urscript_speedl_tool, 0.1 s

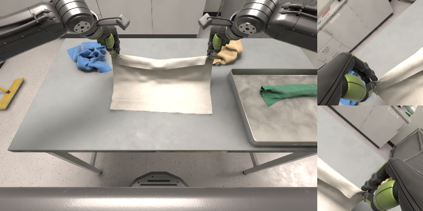R 190 373 452, -1 100 1, -4 -1 100, 0, tips 16 32 123, 23 44 124, 6 44 124, -10 43 56, -22 42 51. L -161 375 456, 0 100 0, -9 0 -100, 0, tips 16 -43 123, 23 -54 125, 6 -52 123, -11 -43 56, -22 -42 51. Base. Head 0 58. Camera 1327, 0 85 53, 100 0 0

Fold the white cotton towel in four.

speedl(in_tool([0.010, -0.067, 0.038, 0.05, -0.04, 0.07]), a=5) # right
rq_move(255) # right
set_thumb([0.000, 0.000, 0.000]) # right
set_index([0.000, 0.000, 0.000]) # right
set_middle([0.000, 0.000, 0.000]) # right
set_ring([0.000, 0.000, 0.000]) # right
set_little([0.000, 0.000, 0.000]) # right
speedl(in_tool([-0.006, 0.032, 0.040, -0.01, 0.00, 0.04]), a=5) # left
rq_move(255) # left
set_thumb([0.000, 0.000, 0.000]) # left
set_index([0.000, 0.000, 0.000]) # left
set_middle([0.000, 0.000, 0.000]) # left
set_ring([0.000, 0.000, 0.000]) # left
set_little([0.000, 0.000, 0.000]) # left
set_base([0.000, 0.000, 0.00])
set_head([0.00, 0.00])
